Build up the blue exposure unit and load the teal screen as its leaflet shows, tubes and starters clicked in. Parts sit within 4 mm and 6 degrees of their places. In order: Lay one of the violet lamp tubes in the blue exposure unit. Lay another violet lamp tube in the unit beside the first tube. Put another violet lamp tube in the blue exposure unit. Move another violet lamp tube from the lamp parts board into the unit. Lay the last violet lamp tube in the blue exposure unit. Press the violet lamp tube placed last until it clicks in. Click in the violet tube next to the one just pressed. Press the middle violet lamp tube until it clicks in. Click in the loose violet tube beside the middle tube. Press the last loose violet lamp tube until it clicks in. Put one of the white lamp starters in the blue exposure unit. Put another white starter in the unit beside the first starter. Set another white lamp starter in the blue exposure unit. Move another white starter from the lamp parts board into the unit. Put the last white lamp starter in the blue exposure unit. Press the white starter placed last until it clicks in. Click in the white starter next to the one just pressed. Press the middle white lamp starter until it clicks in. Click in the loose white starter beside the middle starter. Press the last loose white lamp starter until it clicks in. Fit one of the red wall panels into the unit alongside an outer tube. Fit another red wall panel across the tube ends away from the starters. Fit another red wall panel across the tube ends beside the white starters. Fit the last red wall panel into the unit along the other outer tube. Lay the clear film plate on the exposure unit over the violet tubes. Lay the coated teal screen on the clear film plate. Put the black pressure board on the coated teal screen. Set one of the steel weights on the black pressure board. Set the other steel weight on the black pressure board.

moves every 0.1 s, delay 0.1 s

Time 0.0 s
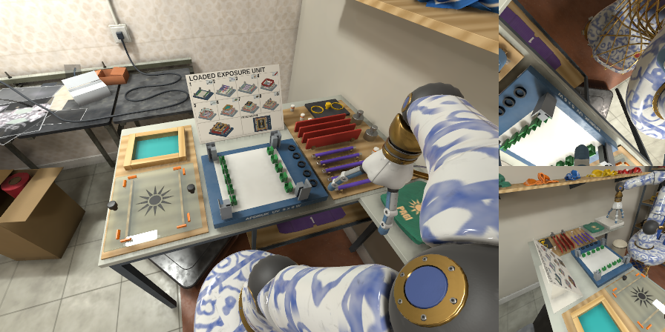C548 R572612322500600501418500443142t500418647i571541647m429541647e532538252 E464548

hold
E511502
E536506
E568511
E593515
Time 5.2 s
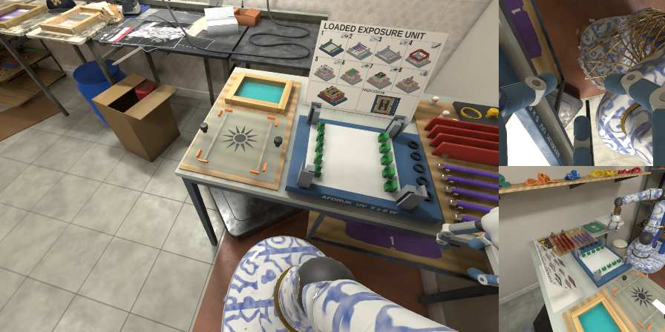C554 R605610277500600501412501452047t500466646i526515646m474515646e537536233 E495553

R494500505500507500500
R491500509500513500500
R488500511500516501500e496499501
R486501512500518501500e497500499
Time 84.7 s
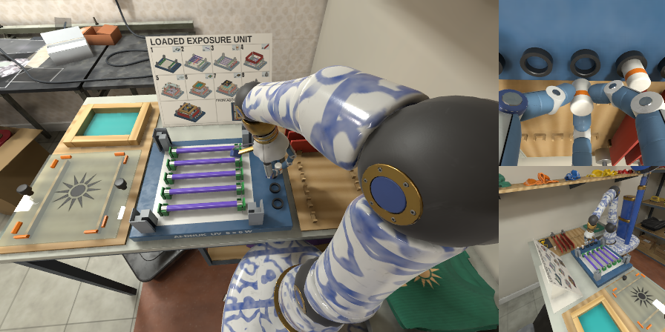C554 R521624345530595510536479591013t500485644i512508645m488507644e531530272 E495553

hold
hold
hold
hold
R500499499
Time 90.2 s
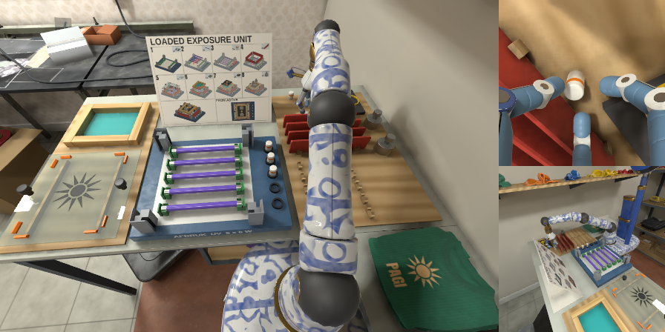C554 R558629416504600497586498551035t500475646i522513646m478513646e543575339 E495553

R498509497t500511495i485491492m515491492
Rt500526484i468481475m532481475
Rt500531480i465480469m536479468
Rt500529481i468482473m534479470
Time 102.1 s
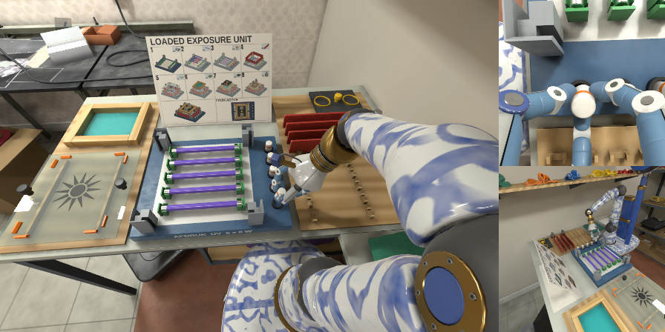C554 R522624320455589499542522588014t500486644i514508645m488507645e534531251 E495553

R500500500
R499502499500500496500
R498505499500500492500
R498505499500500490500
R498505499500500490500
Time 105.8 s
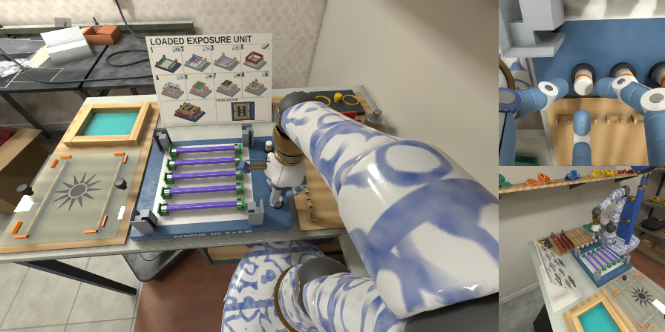C554 R521621319500600500547500588029t500478646i520511646m480511646e530533244 E495553

R500501500t500505500i497498500m503498500
R500502500t500505500i497498500m503498500
Rt500505500i497498500m503498500
R500501500t500505500i496498500m503498500
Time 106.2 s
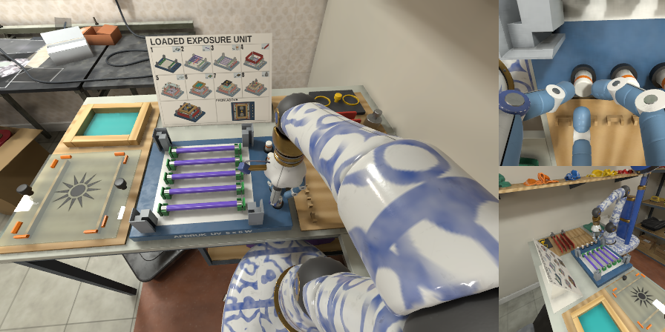C554 R521622319500600500547500588019t500484646i516509646m484509646e530533244 E495553

R500501500t500505500m504498500
R500502500t500505500i496498500
Rt500505500i496498500m504498500
R500502500t500505500m504498500
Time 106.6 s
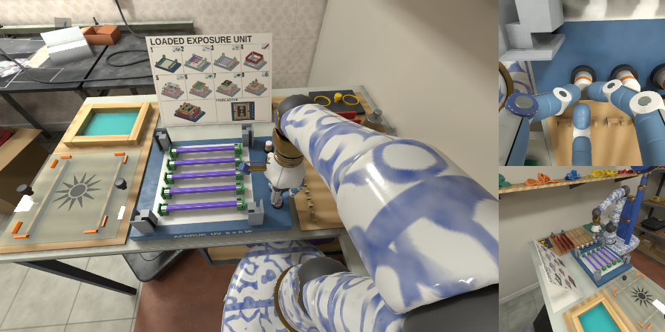C554 R521623319500600500547500588009t500491647i513507646m488507646e530533245 E495553

R500506500t500504500i496498500m504498500
R500510500i496498500m504498500
R501512499i499500500m501499500
R501516499t500507497i493496496m508495496
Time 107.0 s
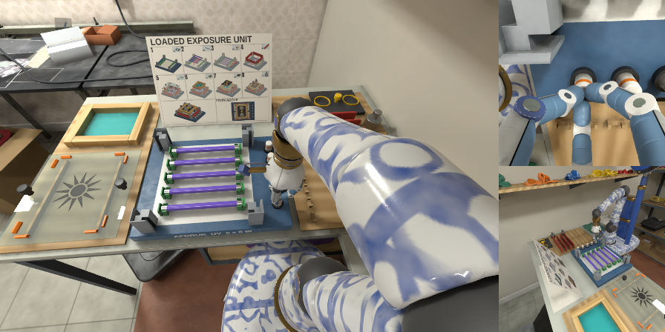C553 R521624320500600500547500588004t500494647i510506647m490506647e530532246 E495553

R501517499t500507496
R501515500m508495496
R501508500
R501499502
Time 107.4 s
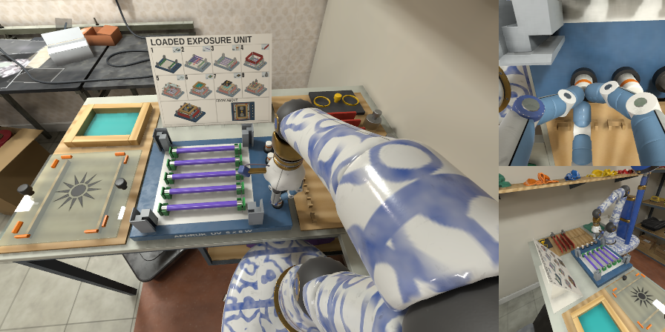C553 R521624320500600501547499588005t500494647i511506646m490506647e530532246 E495553

R500494512
R498492524
R497498529t500506497i494496497m506496496
R498504526t500507497i493496496m507495496
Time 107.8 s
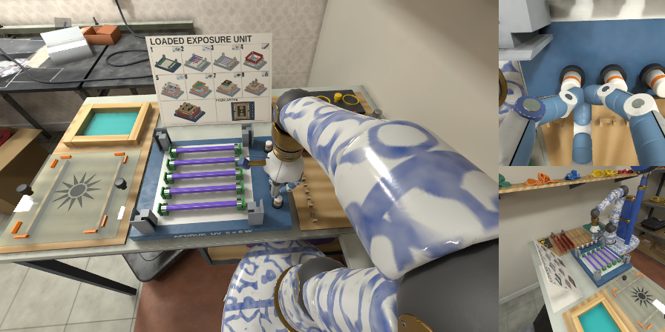C554 R520622325500600500547500588000t500495646i508505645m493505646e530531250 E495553

R499504515t500508496i492495495m508494495
Rt500508495i491494494m509494494
R500500499t500509495i490493494m510493494
Rm510493493
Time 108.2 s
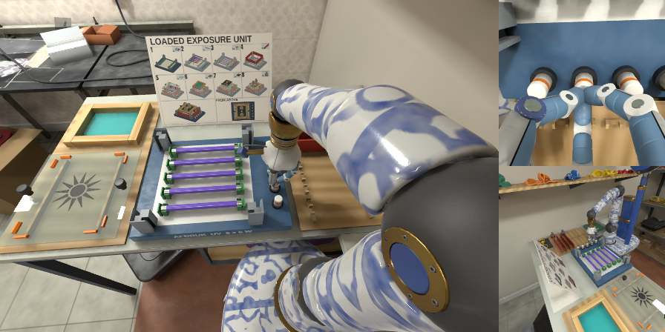C554 R520623332501600500547500588000t500496646i507505645m493505645e531530259 E495553

Rt500503499i498498499m502498499
R500499501t500502499i499499499m501499499
Ri499499499
R500503501
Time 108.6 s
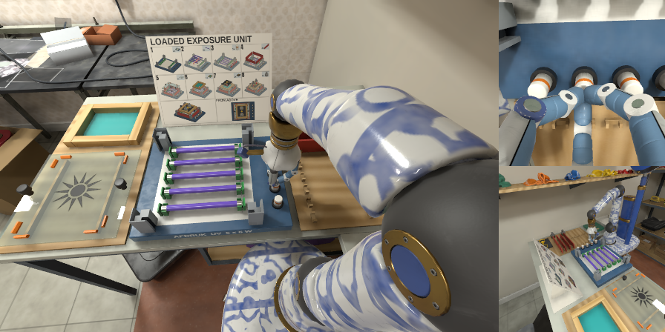C554 R520623332501600500547500588000t500495646i508505646m492506646e531530258 E495553

R500508500
R500511500t500504498i496497498m504497498
R500516500t500515491i482489487m519488487
R500516500t500516490i481488486m520487486
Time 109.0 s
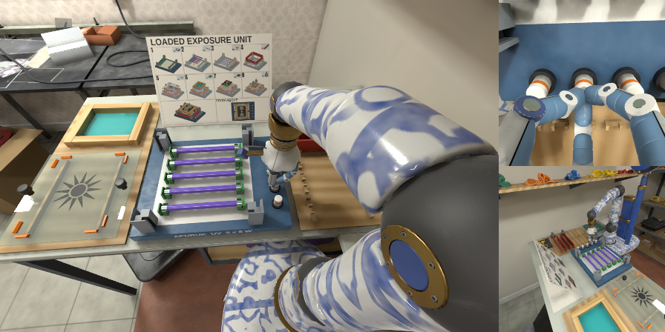C553 R520624332500600501547499588000t500496645i508506645m493506645e531530260 E495553

Rt500516491i481487486m519486486
R501509502t500516491i481487486m520486486
R501500502t500517490i480486485m520485485
R500495510t500518489i479486484m521485484
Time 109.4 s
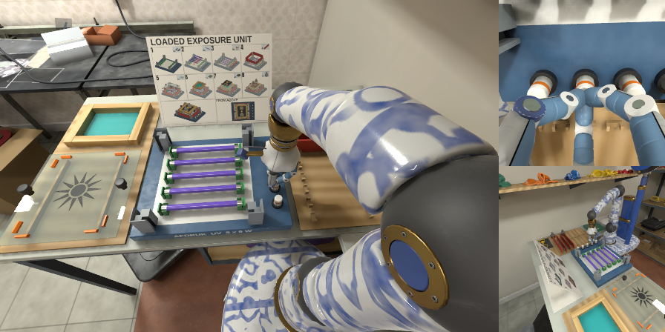C553 R520624332500600500547500588000t500497645i506505644m494506645e531530259 E495553

R499491521500500501500t500519488i478486483m522485482
R498495527t500520487i477485482m523485481
R498503528t500521486i477485481m524484480
R498508520t500521485i476484479m524484479
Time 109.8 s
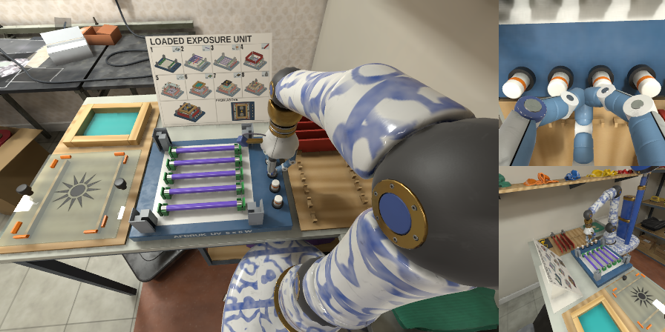C554 R519622341500600499547501588000t500497645i506505645m495506645e532530266 E495553

R499510508t500522485i475484479m525483478
R500511501t500523484i474483477m526483477
R500516500t500523484m526482476
R500516501t500523483i473482475m527481475
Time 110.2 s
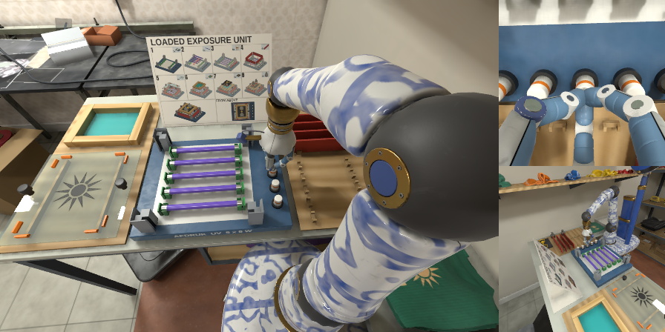C553 R519624345500600500547500588000t500498645i506506644m495506645e533530273 E495553

R500516501t500524483i472482474m528481474
R500510501t500524482i472481473m528480473
R500501502t500525482i471481473m529480473
R499495510t500526481i470481471m530480471
